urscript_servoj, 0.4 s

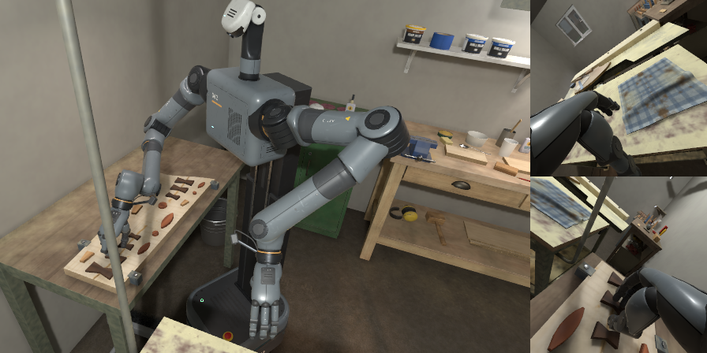R joints 24 37 -60 106 16 -54 41, 505 -30 896, 0 0 -100, 85 52 0, 23, tips 17 27 123, 25 67 124, 6 67 124, -13 40 65. L joints 62 120 -103 134 -147 53 -67, 322 455 984, 1 0 -100, -60 -80 0, 96, tips 17 13 122, 29 -106 123, 6 -107 125, -18 -107 121. Torso joints 795. Base. Camera 693 819 1725, -57 -61 -54, -77 63 11
servoj([0.4157, 0.6528, -1.0519, 1.8530, 0.2724, -0.9373, 0.7073]) # right
rq_move(193) # right
set_thumb([0.017, 0.027, 0.123]) # right
set_index([0.025, 0.067, 0.124]) # right
set_middle([0.006, 0.067, 0.124]) # right
set_ring([-0.013, 0.040, 0.065]) # right
servoj([1.0788, 2.0881, -1.7962, 2.3345, -2.5619, 0.9178, -1.1698]) # left
rq_move(0) # left
set_thumb([0.017, 0.013, 0.122]) # left
set_index([0.029, -0.106, 0.123]) # left
set_middle([0.006, -0.107, 0.125]) # left
set_ring([-0.018, -0.107, 0.121]) # left
set_torso([0.795])
set_base([0.000, 0.000, 0.0000])

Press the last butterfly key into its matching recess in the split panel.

servoj([0.4108, 0.6431, -1.0572, 1.8296, 0.2643, -0.9201, 0.7060]) # right
rq_move(189) # right
set_thumb([0.017, 0.026, 0.124]) # right
set_middle([0.006, 0.068, 0.125]) # right
set_ring([-0.013, 0.040, 0.067]) # right
servoj([1.0797, 2.0847, -1.7954, 2.3314, -2.5592, 0.9190, -1.1713]) # left
